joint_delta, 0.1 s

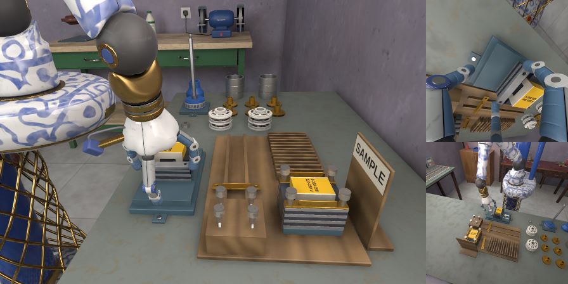R joints 54 43 26 116 -9 33 -118, 400 -159 61, -1 26 -97, -3 97 26, 99, tips 0 -52 147, 54 27 147, -53 27 147. Torso joints 576. Base. Camera 541 -579 355, -9 88 -47, 100 8 -3

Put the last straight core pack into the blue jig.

R499495499509508491514485t500500500i489497500m512497500 B500500500
